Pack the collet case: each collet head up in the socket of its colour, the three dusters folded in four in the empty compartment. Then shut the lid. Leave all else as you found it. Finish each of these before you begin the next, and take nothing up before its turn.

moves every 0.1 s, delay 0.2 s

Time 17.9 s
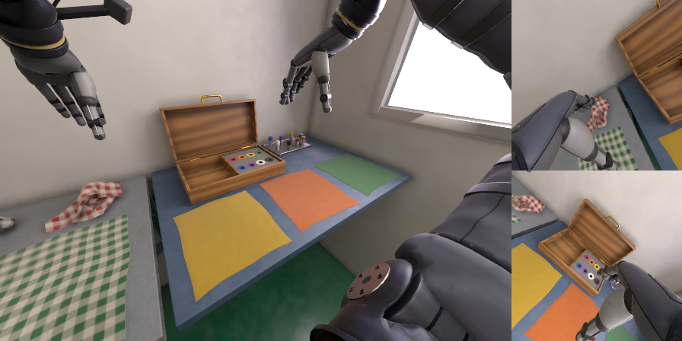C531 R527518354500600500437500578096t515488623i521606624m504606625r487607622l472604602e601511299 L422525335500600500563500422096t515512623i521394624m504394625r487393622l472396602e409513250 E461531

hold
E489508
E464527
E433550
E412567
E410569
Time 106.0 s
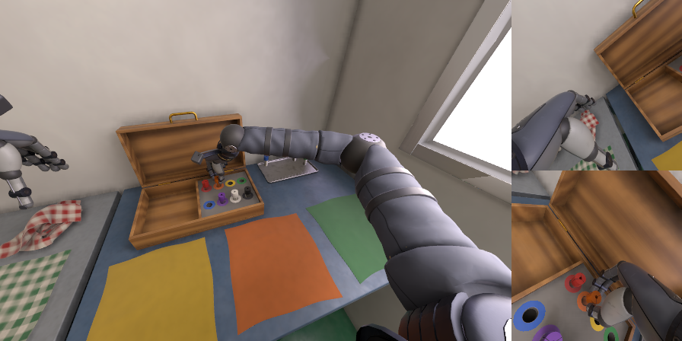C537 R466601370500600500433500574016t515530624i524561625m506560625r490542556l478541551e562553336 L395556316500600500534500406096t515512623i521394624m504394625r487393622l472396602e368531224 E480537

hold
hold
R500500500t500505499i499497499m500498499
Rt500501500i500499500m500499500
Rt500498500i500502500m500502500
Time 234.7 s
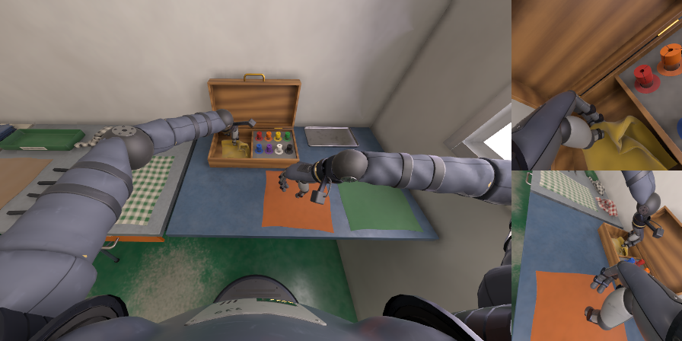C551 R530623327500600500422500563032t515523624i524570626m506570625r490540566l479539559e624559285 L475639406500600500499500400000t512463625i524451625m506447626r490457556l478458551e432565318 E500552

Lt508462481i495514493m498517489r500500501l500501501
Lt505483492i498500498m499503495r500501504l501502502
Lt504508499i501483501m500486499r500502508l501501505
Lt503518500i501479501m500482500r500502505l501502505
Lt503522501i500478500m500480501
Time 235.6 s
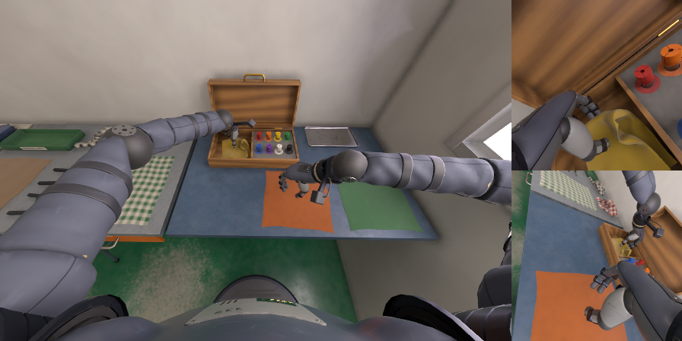C551 R530623327500600500422500563032t515523624i524570626m506570625r490540566l479539559e624559285 L475639406500600500499500400039t515480624i523426625m506426625r490459564l479460557e432565318 E500552

hold
L500500501r500500502l500500501
L500500502
L500499502
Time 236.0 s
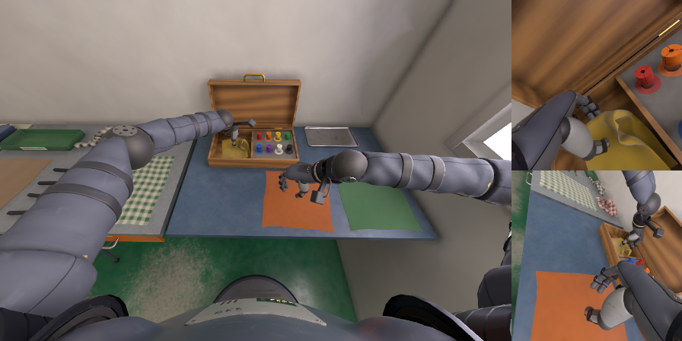C551 R530623327500600500422500563032t515523624i524570626m506570625r490540566l479539559e624559285 L475640406500600500499500400037t515480624i524427625m506427625r490459566l478460559e432566318 E500552

L500499503
L500499503
L500499502
L500498502
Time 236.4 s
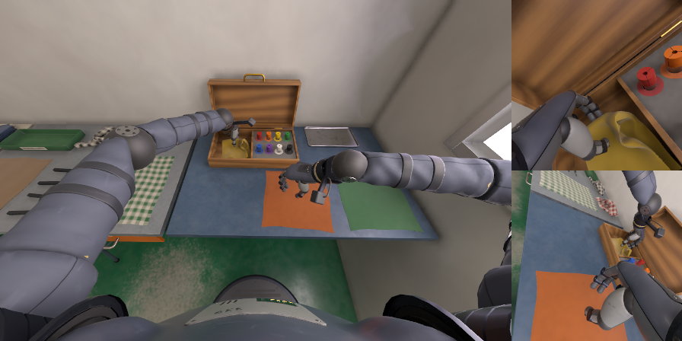C551 R530623327500600500422500563032t515523624i524570626m506570625r490540566l479539559e624559285 L475639407500600500499500400037t515480624i524427625m506427625r490459566l478461559e433566318 E500552

L500498502
L500497502
L500496501
L500496500
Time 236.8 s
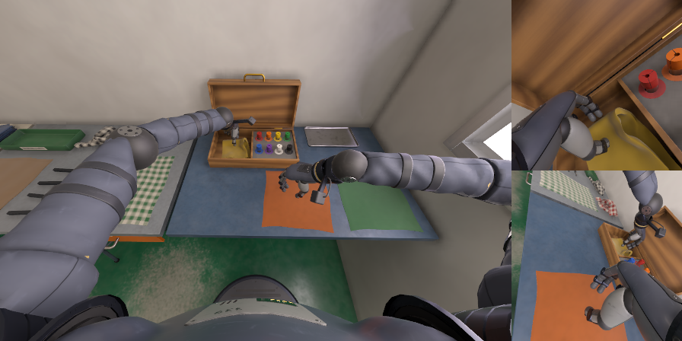C551 R530623327500600500422500563032t515523624i524570626m506570625r490540566l479539559e624559285 L475638408500600500499500400037t515480624i524427625m506427625r490459566l478461559e434566318 E500552

hold
hold
hold
L500497500
L500493500
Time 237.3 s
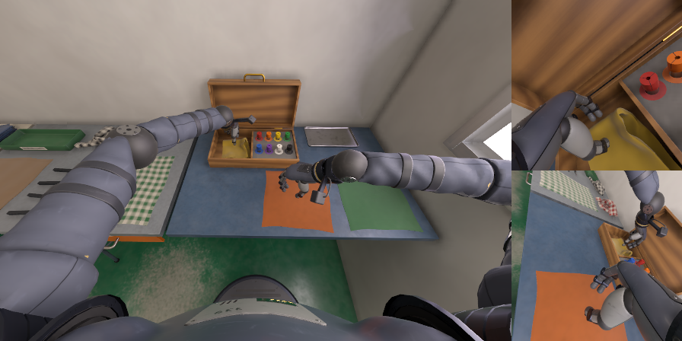C551 R530623327500600500422500563032t515523624i524570626m506570625r490540566l479539559e624559285 L475637408500600500499500400037t515480624i524427625m506427625r490459566l478461559e434566318 E500552

L499490499
L499488498
L499485497
L498483495
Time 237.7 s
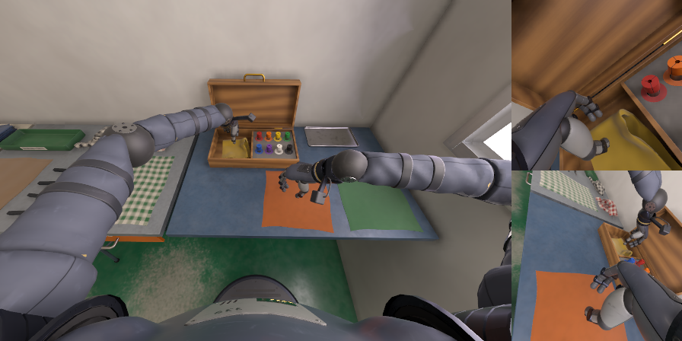C551 R530623327500600500422500563032t515523624i524570626m506570625r490540566l479539559e624559285 L475635408500600500499500400037t515480624i524427625m506427625r490459566l478461559e433564318 E500552

L497483493
L496485491
L496488491
L496491492e489490498
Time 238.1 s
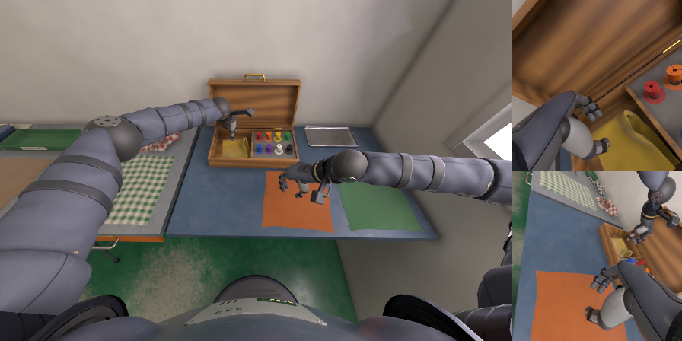C551 R530623327500600500422500563032t515523624i524570626m506570625r490540566l479539559e624559285 L474627405500600500499500400037t515480624i524427625m506427625r490459566l478461559e426559318 E500552

L497494493e492492499
Re500498501 L497496495e494494498
L499498498
hold
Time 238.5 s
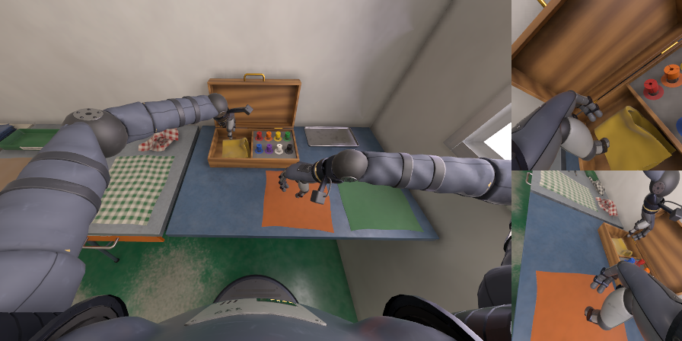C551 R530623326500600500422500563032t515523624i524570626m506570625r490540566l479539559e624558285 L472623402500600500499500400037t515480624i524427625m506427625r490459566l478461559e422555317 E500552

L500500500
hold
Lt500496500i500503500m500504500
L501502500t500488500i500511500m500512500
L502504501i500511500
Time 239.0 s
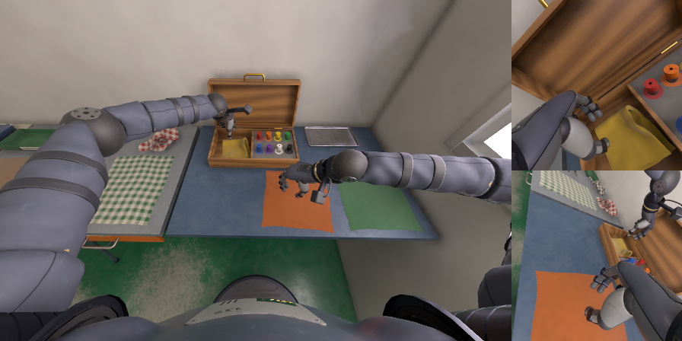C551 R530623326500600500422500563032t515523624i524570626m506570625r490540566l479539559e624558286 L472623402500600500499500400036t515479624i524428625m506428625r490459566l478461559e422555317 E500552

L504507502t501491498i499504499m500504498r500500499
L505509503t500499500i500502500m500503500r500501500
L506511503t500495498i500503499m500504499r500500499
L506511504t501482494i499511497m499511497r500500497l501500498
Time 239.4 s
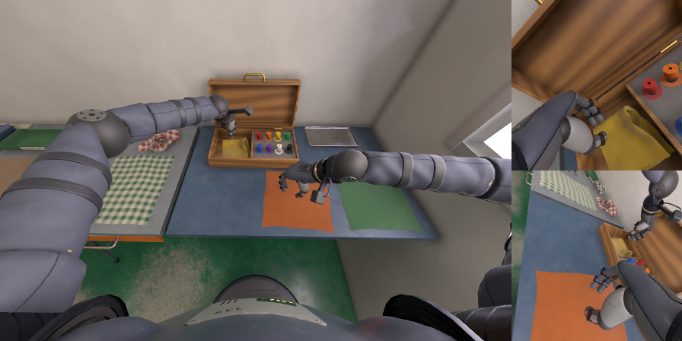C551 R530623327500600500422500563032t515523624i524570626m506570625r490540566l479539559e624558286 L474626403500600500499500400016t516467623i523436625m506437624r490460566l478461559e425557317 E500552

L506512504t500500501i500502501m500500501r499500500l501500500
L506513504t500497499i500501500m500502499r499500500
L507513504t499510504i501495502m501495502r500500502
L507513504m500497501
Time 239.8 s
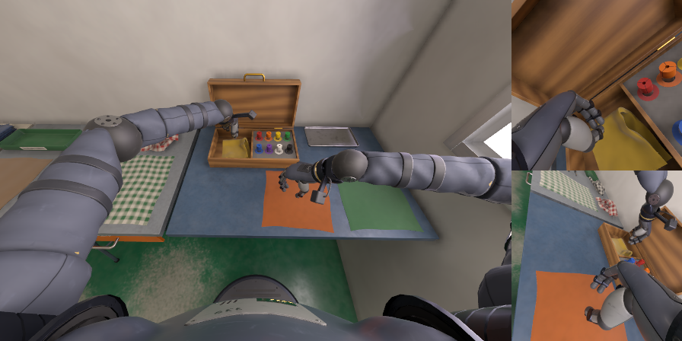C551 R530623327500600500422500563032t515523624i524570626m506570625r490540566l479539559e624558286 L476631405500600500499500400002t516460622i523442624m506442624r490460565l479461558e428560318 E500552

L507513504
L507513503
L509512503t500501500
L509511504
